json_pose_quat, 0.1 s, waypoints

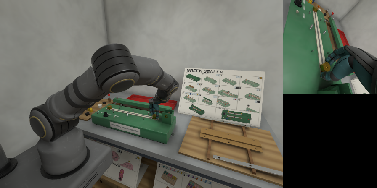R 446 -167 82, 0 0 -100, 69 72 0, 31, tips 11 17 105, 20 60 105, 6 60 105. Base. Camera -162 -403 437, 84 43 -34, 44 -90 -3
{"arm": {"position": [0.446, -0.167, 0.082], "rotation": [0.000, -0.372, -0.928, 0.000], "gripper": 0.031, "thumb": [0.011, 0.017, 0.105], "index": [0.020, 0.060, 0.105], "middle": [0.006, 0.060, 0.105]}, "base": [0.000, 0.000, 0.000]}

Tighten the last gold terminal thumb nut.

{"arm": {"position": [0.447, -0.167, 0.082], "rotation": [0.000, -0.290, -0.957, 0.000], "gripper": 0.029, "thumb": [0.013, 0.018, 0.104]}, "base": [0.000, 0.001, 0.000]}
